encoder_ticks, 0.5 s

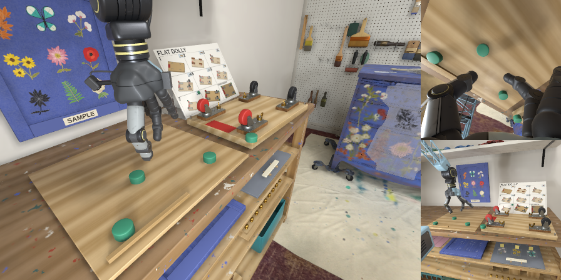R joints -22 35 -29 112 27 41 41, 668 17 104, 0 -1 -100, 43 -90 1, 56, tips 0 -41 176, 30 125 157, 0 38 178, -30 125 157. Torso joints 496. Base. Camera 357 304 321, 42 -77 -48, -89 -46 -4
1798,2444,1715,3317,2352,2510,2513,56,0,-41,176,30,125,157,0,38,178,-30,125,157,496,0,0,2048

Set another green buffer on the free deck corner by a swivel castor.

1816,2502,1784,3264,2345,2485,2424,56,0,-41,176,30,125,157,0,39,178,-30,125,157,496,0,0,2048
